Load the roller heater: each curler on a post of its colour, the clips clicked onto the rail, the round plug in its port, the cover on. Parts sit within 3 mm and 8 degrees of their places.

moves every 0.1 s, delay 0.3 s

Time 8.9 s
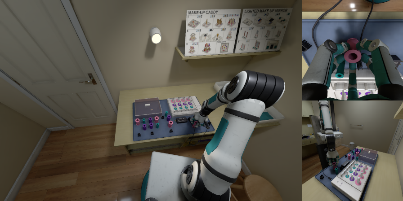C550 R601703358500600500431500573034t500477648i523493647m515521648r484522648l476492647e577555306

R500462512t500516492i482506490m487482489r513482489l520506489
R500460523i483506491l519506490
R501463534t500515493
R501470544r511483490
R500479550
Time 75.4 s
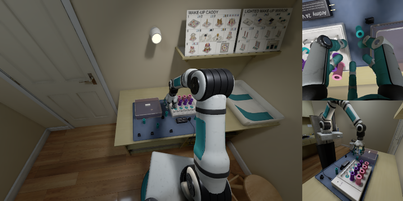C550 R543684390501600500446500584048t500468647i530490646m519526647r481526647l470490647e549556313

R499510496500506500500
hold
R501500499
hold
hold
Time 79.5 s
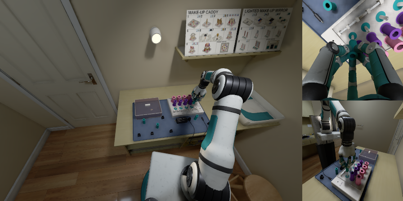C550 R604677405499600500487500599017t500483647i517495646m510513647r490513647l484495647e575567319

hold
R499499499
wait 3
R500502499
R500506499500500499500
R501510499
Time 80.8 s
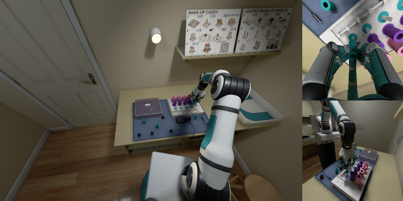C550 R604682405501600500487500599017t500483647i517495646m510514647r491513647l484495647e575569321

R500511499
R500505499
hold
hold
R501499499
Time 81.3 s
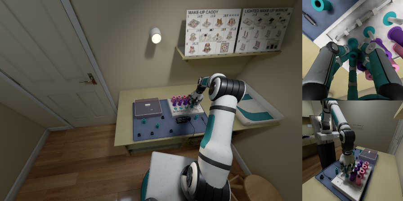C550 R604691405501600500487501599017t500483647i517495646m510513647r491513647l484495647e576574324

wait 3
R500500499t500507497i491502495m494491495r507492495l509504495
Rt500501500i499500500m500499500r500499500l501500500
Rt500499500i501500500m500501500r500501500l499500500
Rr500501500
Rt500499499i500500499m500500499r500501499l499500499
R500498499i501499499m501500499
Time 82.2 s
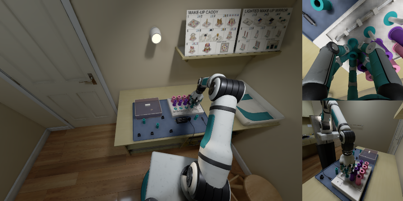C550 R604692405501600500487500599019t500482647i518494647m511514648r490514648l483495647e576574324

R500493499t500495499i504498499m503504499r497504499l495499499
R500487498t500491500i509497500m506508499r494507499l492497500
R501479493t500489500i510497500m507510499r493509499l490496500
R502473485t500491500i510497501r493508500l491496500
R504477470500499500500t500495500i505498500
R506486456500498500500
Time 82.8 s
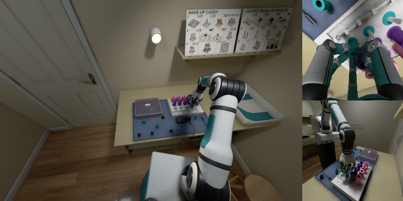C550 R604689405501600500487500599029t500477646i522493646m513518647r488518647l479494646e576573323

R507497450500498501500r499501500
R507507452500498501500
R506518463500498500500
R504525476
R501523488499499500500
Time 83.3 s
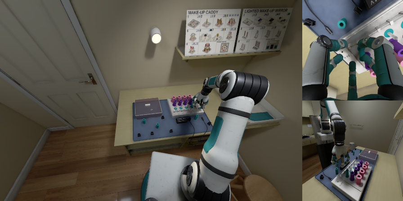C550 R607680388500600500485500599048t500468647i530490646m519525646r481526647l470490646e576558311

R500516495
R500507498
hold
R500499499
hold
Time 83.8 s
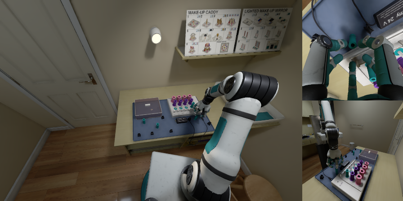C550 R608691376500600500482500598048t500468647i530490646m519525646r481526647l470490646e578558309

R500501499t500502500i499500500m499500500r501499500l501501500
R500509499t500505500i496501500m498497500r503496500l504502500
R501517499
R501520499t500505500i496502500m498497500r503496500l504501500
R500518499t500505500i496502500m498497500r503496500l504501500
R500513499t500505500i496502500m498497500r503496500l504501500
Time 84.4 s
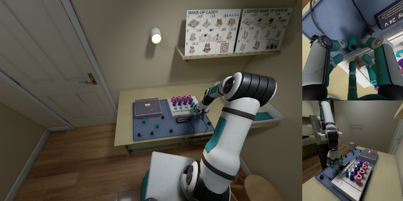C550 R608694376500600500482500598045t500470647i529490646m518525646r482525647l471490646e578559310

R500507499t500505500i496501500m498497500r503496500l504501500
R500503499t500505500i496501500m497497500r503496500l504501500
R500501499t500505500i496501500m497497500r503496500l504501500
R500501499t500505500i496501500m497497500r503496500l504502500
Rt500505500i496501500m498496500r504496500l504502500
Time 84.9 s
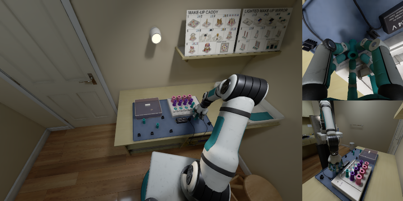C550 R608702376500600500482500598032t500477647i524492646m515521646r486519647l477492646e580564314

R500499499t500505500i496501500m498496500r504496500l504502500
R500497499t500500499i496502500m498496500r501499499l505501500
R500493499500498500500t500499499i495502500m499500500l505501500
R500488499500495500500i500500499l505501500
R499481500500491500500t500506498i495502497m497496497r505493497l504502497
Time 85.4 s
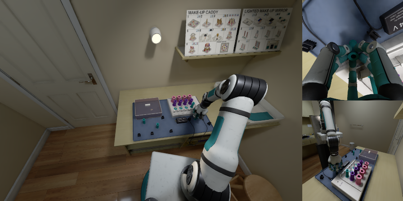C550 R608703376500600500482500598021t500483647i518494647m512516647r489515648l482494647e580564314

R499476501500487500500t500511496i488504493m493489494r509487493l511504493
R498471502500482500500t500515493i482506489m489484490r512483489l517506488
R496469505500478500500i481506489m488484489r512482488
R494469508500476500500
R492471512500475500500l516505490
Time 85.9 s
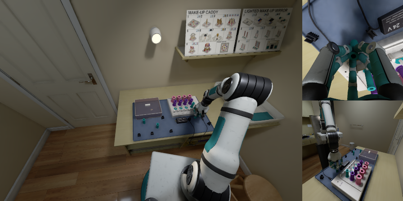C550 R608697376500600500472500596020t500484646i518494647m511516647r490515647l485495647e578560311

R489476516500475500500m489485490
R486481520500475500500
R484488523500474501500
R483494525500475501500
R483498526500477500500
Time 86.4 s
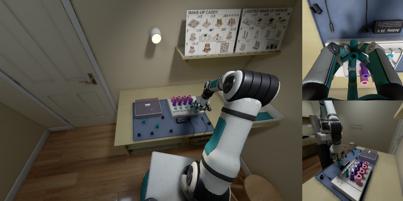C550 R604680383501600500431500572018t500485647i517495646m511515646r490514647l486495646e574555307

R483498525500478500500
R485499522500482500500
R488499519501487500500t500514492i483505490r513483488l515505491
R491499513501492500500
R494499508500495500500
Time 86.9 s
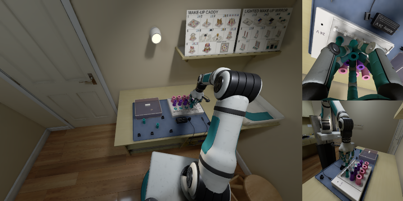C550 R595677396500600500406500533017t500485647i517495646m511515646r490514647l486495646e570559314

hold
hold
hold
hold
R501500499502500499500
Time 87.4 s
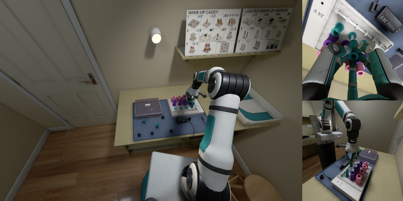C550 R590677403501600500402501519017t500485646i517495646m511515646r490514647l486495646e569563317

R502501500503500498500
R501503499r513482487l514504492
R501505499
R501508499
R501511499
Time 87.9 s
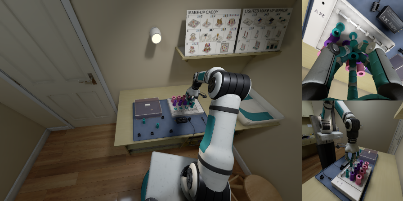C550 R591677404502600502402502519017t500485646i517495646m511515646r490514647l486495646e568562317

R500517499
R500521499
R500520499
R501516498
R501510498
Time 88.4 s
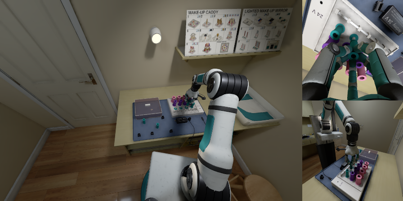C550 R591683404502600502402502519017t500485647i517495646m511515646r490514647l485495646e569565319

R500506499
R500502499
Rt500515491m488486489r513482486l513504492
hold
hold
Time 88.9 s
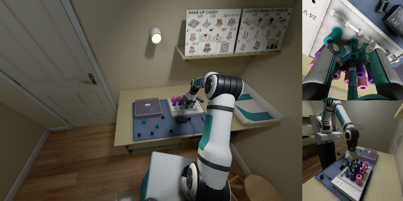C550 R591691404502600502402502519017t500485647i517495646m511515646r490514647l485495646e570569322

Rt500508496i491503496m494493496r507491494l507502497
R501500499t500500501i499500500m501500500r501500500l500501500
Rt500499500i501500500r500501500l499500500
Rm501500500
R500499499t500499499i501500499m500500499r500500499l499500499
R500498499m500501499r499500499l499499499
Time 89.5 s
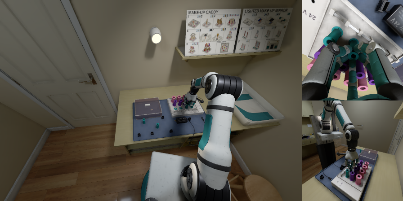C550 R591692404502600502402502519019t500484647i517495647m511516647r490514647l485495647e570569322

R500493499t500495499i505498499m503504499r497504499l495498499
R499488498t500490499i508497500m506508500r494507499l492497500
R494482494500503500500t500488500i511496501m507509501r493509500l489497501
R486479489500507500500t500489501i510497501m506508501r494508501l490497501
R474483482500511500500i506498501l493498501
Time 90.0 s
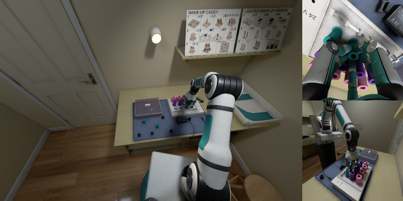C550 R591691404502600502402502519023t500482646i519494646m512517646r488516647l483494646e570568322

R463491475500515501500t500497500i502499500m501501500
R458496472500518501500
R458498471500519501500r500501500
R458499471500520501500
R458500472500521501500
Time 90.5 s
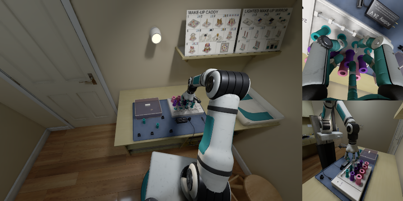C550 R580683396502600502406501535048t500468647i531490647m519527647r481525647l471491647e564559314

R458500472499522501500
R459499471499523501500
R459499471500523501500
R459499471500523502500
R459499471500522502500
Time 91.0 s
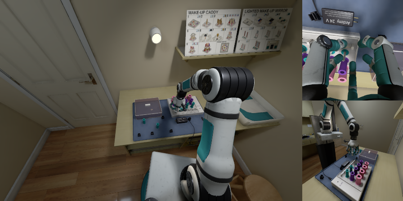C550 R556683381502600501427501568048t500468646i530490647m519526647r481526647l470490647e554550306

R459500472500521501500
R459502472499519501500
R460506473499518502500
R467512477500515502500
R477517482500511501500
